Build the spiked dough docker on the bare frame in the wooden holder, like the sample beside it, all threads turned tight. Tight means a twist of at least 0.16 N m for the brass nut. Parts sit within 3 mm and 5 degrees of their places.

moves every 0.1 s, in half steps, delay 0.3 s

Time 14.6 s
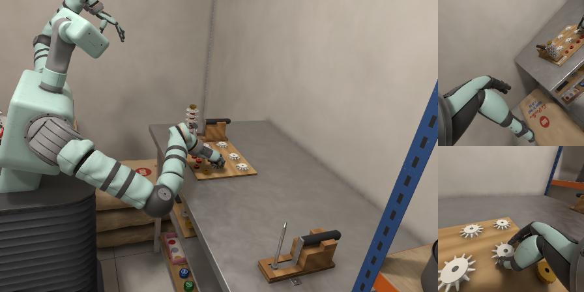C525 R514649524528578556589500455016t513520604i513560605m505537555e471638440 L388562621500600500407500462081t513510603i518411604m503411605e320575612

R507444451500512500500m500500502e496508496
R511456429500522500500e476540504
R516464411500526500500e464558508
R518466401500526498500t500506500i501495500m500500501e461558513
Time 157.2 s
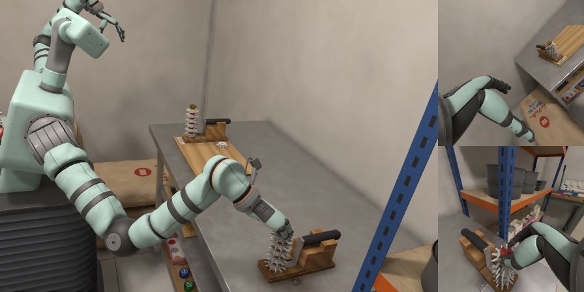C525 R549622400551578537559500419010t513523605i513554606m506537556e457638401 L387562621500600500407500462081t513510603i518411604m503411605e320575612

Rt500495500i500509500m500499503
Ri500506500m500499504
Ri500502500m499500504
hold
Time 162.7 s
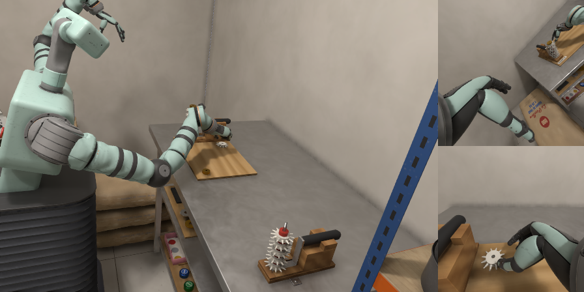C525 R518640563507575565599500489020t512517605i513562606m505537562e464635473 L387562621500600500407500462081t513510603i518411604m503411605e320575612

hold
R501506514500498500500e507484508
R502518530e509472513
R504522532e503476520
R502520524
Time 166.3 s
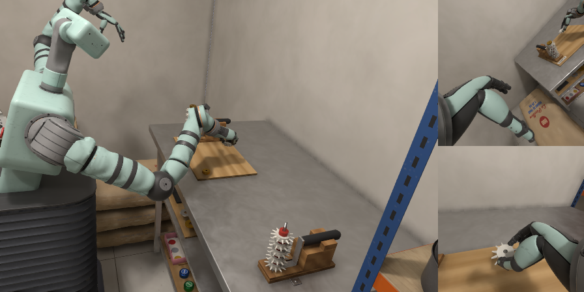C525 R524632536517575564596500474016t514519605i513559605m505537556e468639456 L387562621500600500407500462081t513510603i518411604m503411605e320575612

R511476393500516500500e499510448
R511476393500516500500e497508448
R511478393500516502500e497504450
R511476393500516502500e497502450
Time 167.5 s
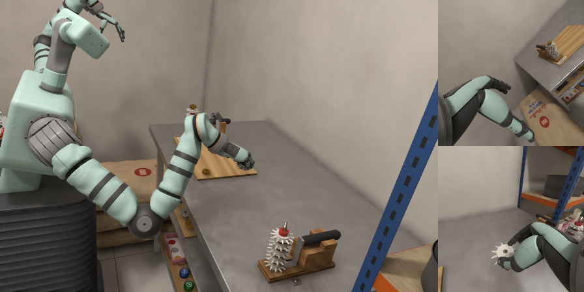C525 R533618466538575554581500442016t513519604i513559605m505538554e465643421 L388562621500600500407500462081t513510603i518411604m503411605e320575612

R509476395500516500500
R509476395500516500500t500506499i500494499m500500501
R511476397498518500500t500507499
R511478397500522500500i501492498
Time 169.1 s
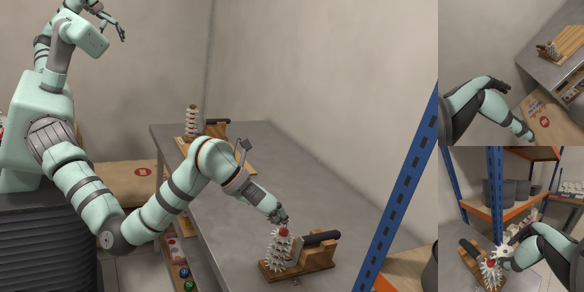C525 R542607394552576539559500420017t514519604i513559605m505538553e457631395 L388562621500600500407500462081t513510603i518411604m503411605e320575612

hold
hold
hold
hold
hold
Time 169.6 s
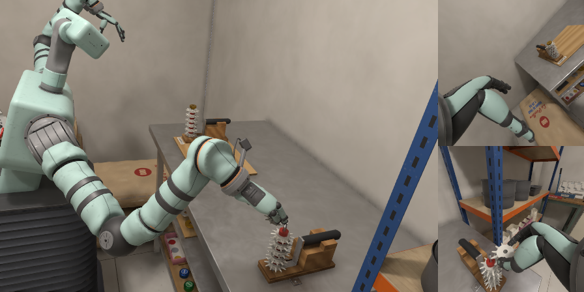C525 R542607394553576539559500419017t513519604i512559605m505537556e456631395 L388562621500600500407500462081t513510603i518411604m503411605e320575612

hold
R498496502
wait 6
R509498507
R521498517
R525500520
R525502520
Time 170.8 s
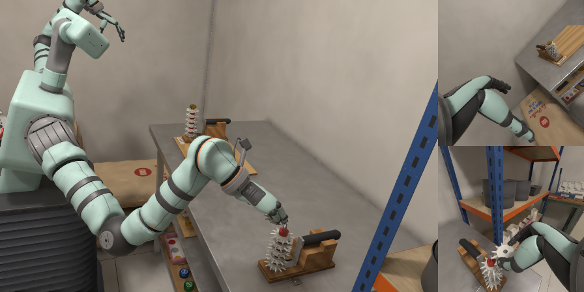C525 R542607395553576539559500419017t513519604i512559605m505537556e457631395 L388562621500600500407500462081t513510603i518411604m503411605e320575612

R521506515500500498500
R513510509
R504512504
R500512500
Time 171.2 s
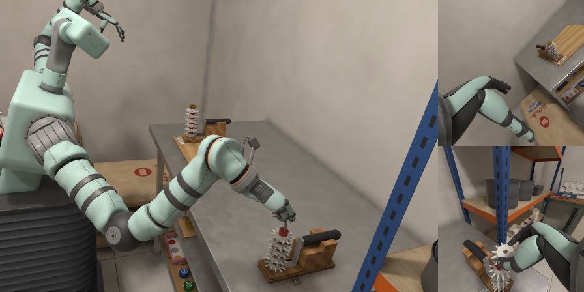C525 R548608399552576539559500419017t513519604i512559605m505537556e460630398 L388562621500600500407500462081t513510603i518411604m503411605e320575612

R498512500
R496512500
R496514498
R498514498
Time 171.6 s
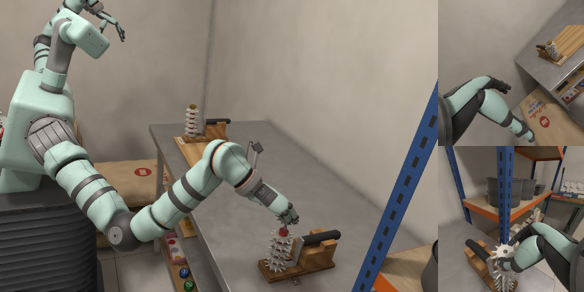C525 R549612400553575539559500419017t513519604i512559605m505537556e459632398 L388562621500600500407500462081t513510603i518411604m503411605e320575612

R498512500
R498512500
R498512498
R498510498t500504500i501497500m500500501
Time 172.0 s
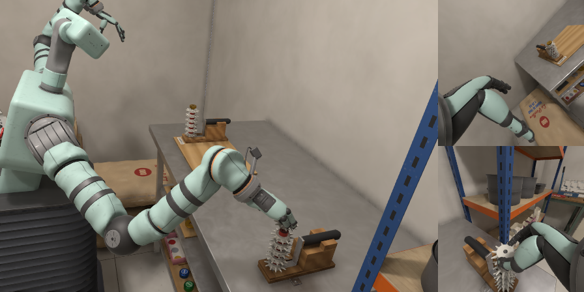C525 R549615400553575539559500419017t513519604i512559605m505537556e458634398 L388562621500600500407500462081t513510603i518411604m503411605e320575612

R498504500t500501500i500499500m500500501
R498500500t500499500i500501500m500500499
Rt500498500i500501500m500500499
Rt500498500i500502500
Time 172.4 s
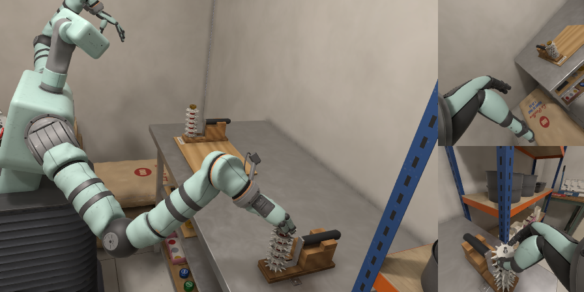C525 R549618400553575539559500419017t513518604i513559605m505537556e457636398 L388562621500600500407500462081t513510603i518411604m503411605e320575612

Rt500497500i500503500
Rt500494500i500506500m500500501
Ri500506500m500500504
Rt499497500i500505500m500500505
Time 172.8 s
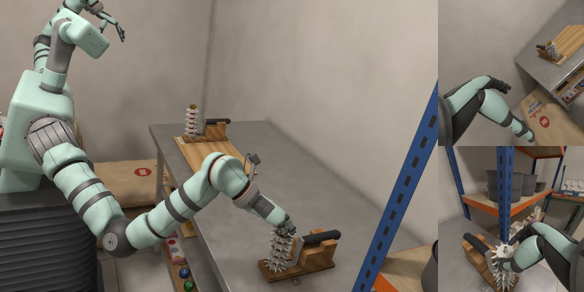C525 R549618400553575539559500419019t514517604i513561605m505537556e457636398 L388562621500600500407500462081t513510603i518411604m503411605e320575612

Ri500502500
Ri500499500m500500503
Ri500499500
hold
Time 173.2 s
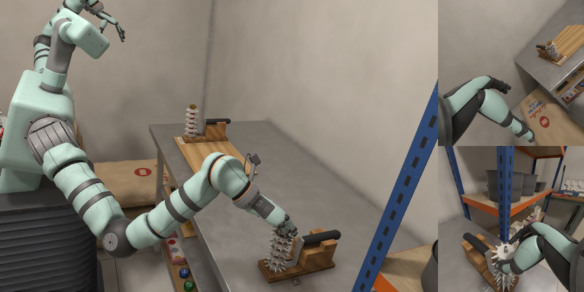C525 R549618400553575539559500419027t513512604i513567605m505537560e457636398 L388562621500600500407500462081t513510603i518411604m503411605e320575612

hold
R487478491
R471460486
R448460497
R435470510496496502500
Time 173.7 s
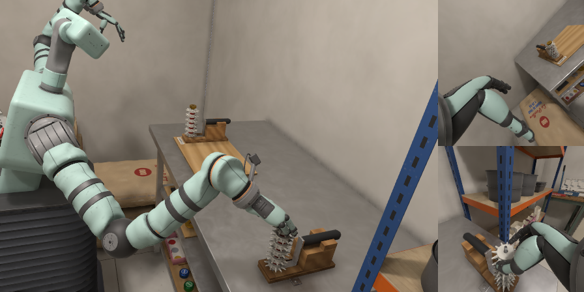C525 R549618400553575539559500419027t513512604i513567605m505536562e457636398 L388562621500600500407500462081t513510603i518411604m503411605e320575612

R448486527490484505500
R469502544484472505500
R476514566482468507500
R473520586482468507500
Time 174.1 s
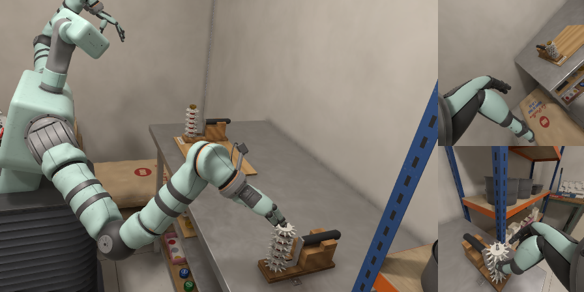C525 R538611400552577538561498421027t513512604i513567605m505536562e454636395 L387562621500600500407500462081t513510603i518411604m503411605e320575612

R472522596482468505500
R472524598482468505500t500503500i500497500
R470524598482468507500e509506517
R470524598482468507500t501508499i501492499m500500498e513504521
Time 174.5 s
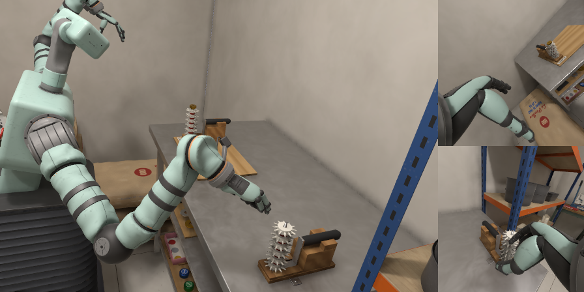C525 R532615416539584538578491438027t513512604i513567605m505536562e453639396 L388562621500600500407500462081t513510603i518411604m503411605e320575612

R472524596482468507500t500501500i500499500m500500501e517500521
R472524598482468507500m500500501e520498525
R470524598482468507500m500500501e524498531
R470524598482468507500e526498536
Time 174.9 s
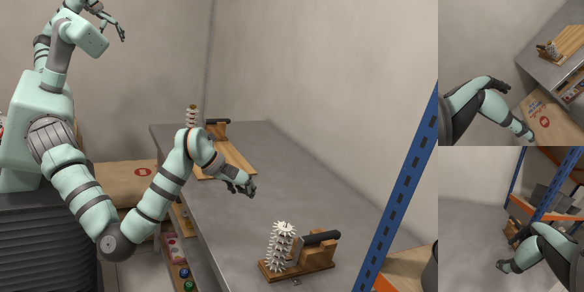C525 R526621438527591533591488459020t513517604i513561605m505537561e455639400 L388562621500600500407500462081t513510603i518411604m503411605e320575612

R470524598482468507500e529498542
R470522598482468505500e529498548
R472524598484468505500e530500554
R472524598484468507500e528498560
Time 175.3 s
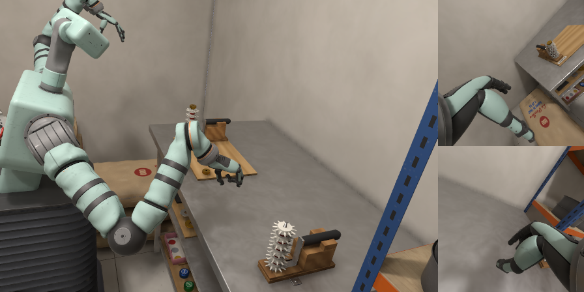C525 R519628459515596524598488484023t513515604i513564605m505536562e461638407 L388562621500600500407500462081t513510603i518411604m503411605e320575612

R470524598482468507500e526498568
R470522596482468505500e523500573
R474520588484472505500
R477516574488476505500
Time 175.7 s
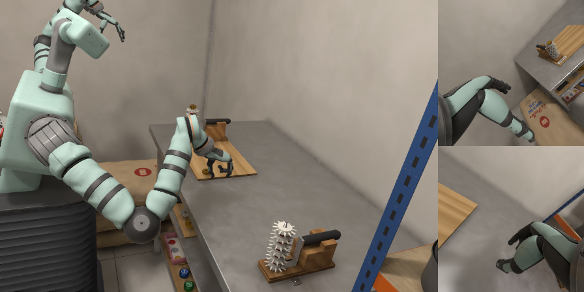C525 R514633478507599514600492506023t513515604i513564605m505536562e466638416 L388562621500600500407500462081t513510603i518411604m503411605e320575612

R481512551492482505500
R488506531494488502500
R493500514
hold
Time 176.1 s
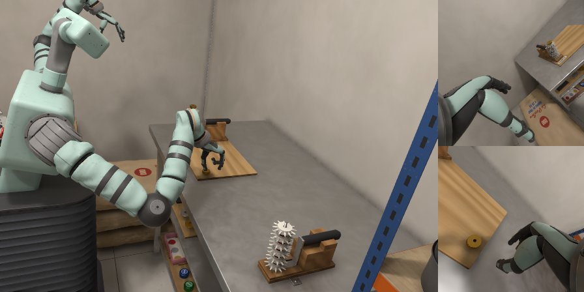C525 R508639498501600501596499529023t513515604i513564605m505536562e470637432 L388562621500600500407500462081t513510603i518411604m503411605e320575612

hold
hold
hold
hold
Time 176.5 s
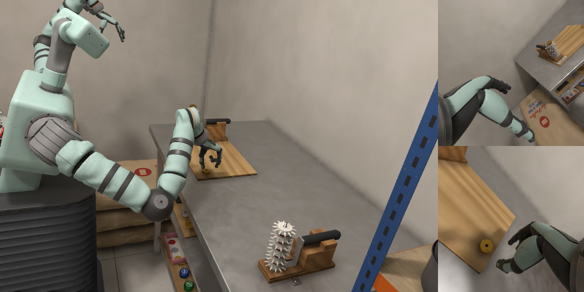C525 R507640502500600499595500532023t513515604i513564605m505536562e471637434 L387562621500600500407500462081t513510603i518411604m503411605e320575612

hold
hold
hold
R500498496
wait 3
R491506515
R486516531
R486520531
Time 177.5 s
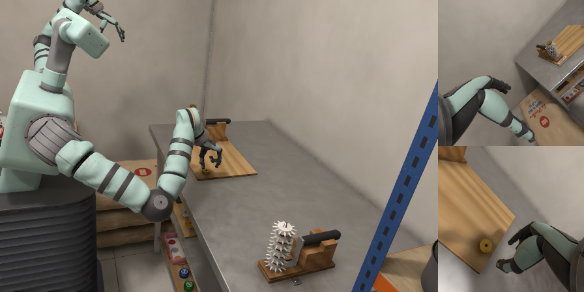C525 R507640501500600500595500532023t513515604i513564605m505536562e471637433 L387562621500600500407500462081t513510603i518411604m503411605e320575612

R489520523
R495518510
R496516500e488518505
R498518498
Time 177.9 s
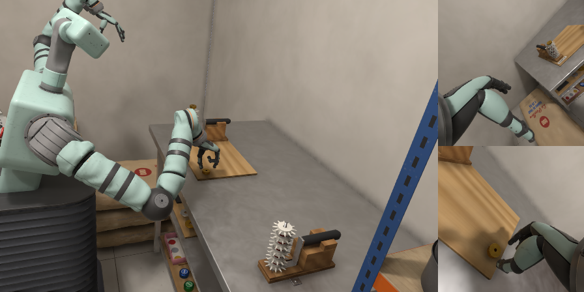C525 R505643507500600499595500532023t513515604i513564605m505536562e470639437 L387562621500600500407500462081t513510603i518411604m503411605e320575612

R498518498
hold
hold
hold
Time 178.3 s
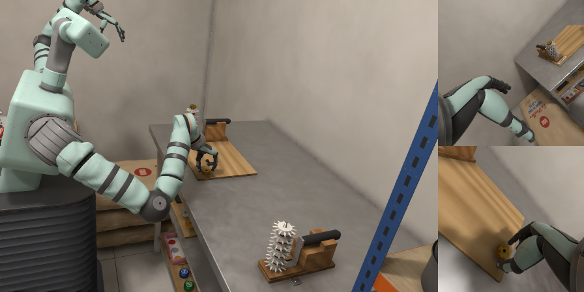C525 R504648508500600499595500532023t513515604i513564605m505536562e467643438 L387562621500600500407500462081t513510603i518411604m503411605e320575612

Rt500505500i500495500
hold
Rt500505500i500495500
Rt500504500i500495500
Rt500504500i500495500
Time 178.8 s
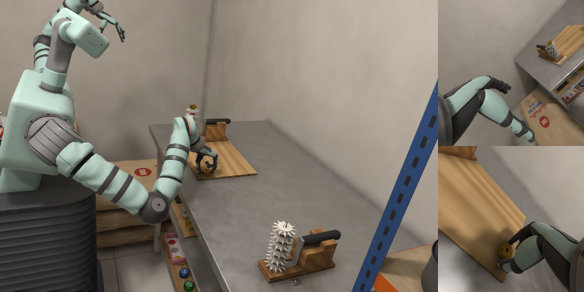C525 R504649508500600500595500532022t513515604i513563605m505536562e467643438 L387562621500600500407500462081t513510603i518411604m503411605e320575612

Rt500504500i500497500
Rt500502499i500496499
Rt500506498i501493498m500500498
Rt500508498i501491498m500500497
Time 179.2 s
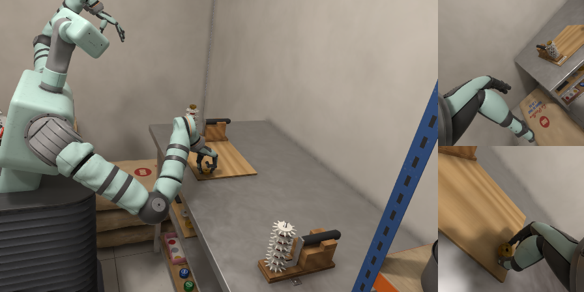C525 R504649508500600500595500532014t513520605i513557606m505536562e467643438 L387562621500600500407500462081t513510603i518411604m503411605e320575612

Rt500509498
Ri501493498m500500497
Rt501508498i501493498m500500497
Ri501492498
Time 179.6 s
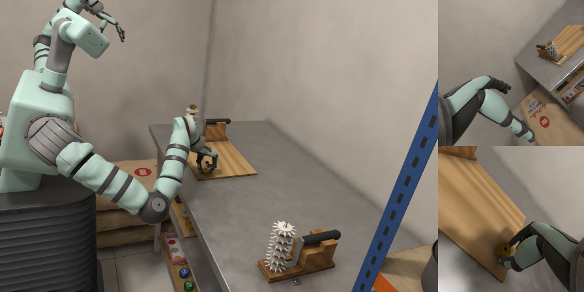C525 R504649508500600500595500532011t513522604i513555605m505536561e467643438 L387562621500600500407500462081t513510603i518411604m503411605e320575612

Rt500504499i500496499m500500499
Rt500499500i500501500m500500502
Ri500501500m500500502
Rt500498500i500502500
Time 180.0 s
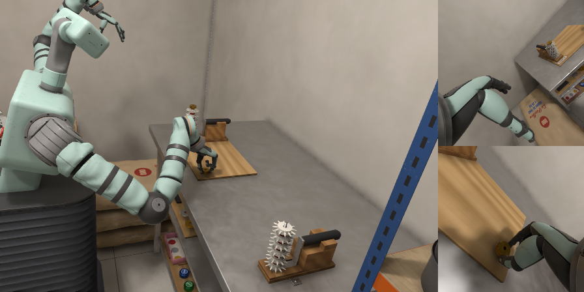C525 R504649508500600500595500532009t513523604i513554605m505536557e467643438 L387562621500600500407500462081t513510603i518411604m503411605e320575612

Rt500498500i500502500
Rt500497500i500503500
Rt500495500i500507500m500500501
Rm500500502
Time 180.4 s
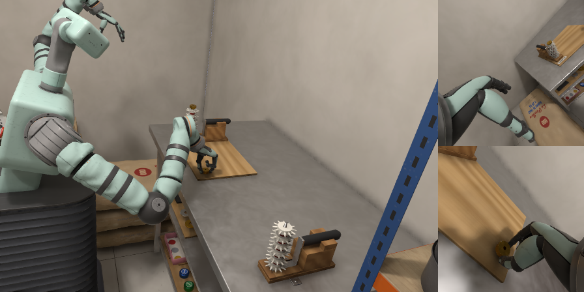C525 R504649508500600500595500532013t512521604i513556605m505536559e467643438 L387562621500600500407500462081t513510603i518411604m503411605e320575612

hold
Rt500498500i500502500m500500502
R498498498m500500502
R496498500t500499501
R496498502
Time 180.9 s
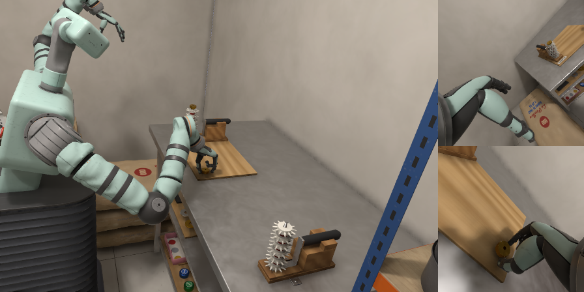C525 R504649508500600500595500532020t512516604i513563605m505536561e467643438 L387562621500600500407500462081t513510603i518411604m503411605e320575612

R496496504
R496496502
hold
hold
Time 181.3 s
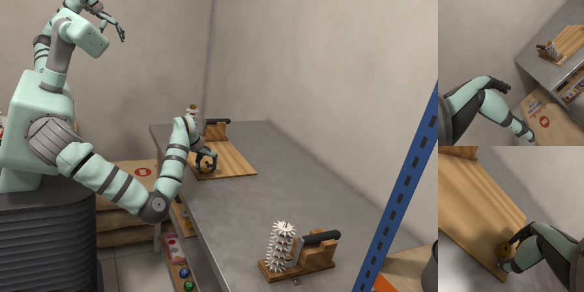C525 R504649509500600500595500532022t512515605i513563605m505536562e467643439 L387562621500600500407500462081t513510603i518411604m503411605e320575612

hold
R496496500
R496496504
R496498504
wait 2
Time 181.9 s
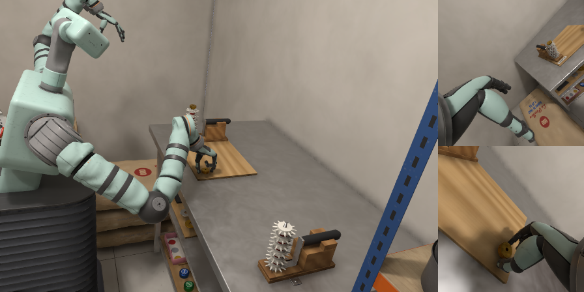C525 R503649510500600500595500532022t512515605i513563605m505536562e467643439 L387562621500600500407500462081t513510603i518411604m503411605e320575612

hold
Rt501506500i500495500
Ri500490500
Rt500506500i500496500
Rt500505500i500495500
